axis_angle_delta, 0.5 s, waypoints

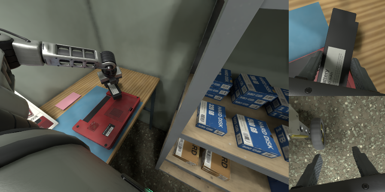R -36 -281 498, 15 -5 -99, 15 -99 8, 60. L 439 434 947, 22 36 -91, 85 -52 0, 56. Base. Head 28 47. Camera 111 38 1351, 60 32 -73, 47 -88 0

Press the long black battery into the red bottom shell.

right position: 0.0 0.0 0.0
left position: -10.0 0.2 0.1; rotation: 0.01 0.00 -1.00 33.9; gripper: 4.4
base: 0.0 0.0 0.0
